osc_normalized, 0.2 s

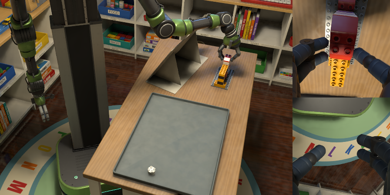R -78 -252 577, 38 8 -92, 90 19 39, 45, tips 0 -32 145, 12 30 147, -12 30 147. L 53 790 912, -3 -3 -100, 59 80 -4, 35, tips 0 25 144, 12 -26 146, -12 -27 146. Base. Camera 1472 -67 1989, -73 20 -65, 26 97 1

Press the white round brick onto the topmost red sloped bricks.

[0.000, 0.000, 0.000, 0.000, 0.000, 0.000, 0.28, 0.000, 0.000, 0.000, 0.000, 0.000, 0.000, 0.000, 0.000, 0.000, 0.007, -0.003, 0.105, 0.000, 0.000, 0.000, 0.31, 0.000, 0.022, 0.006, 0.000, -0.012, 0.000, 0.000, -0.012, 0.000, 0.000, 0.000, 0.000]
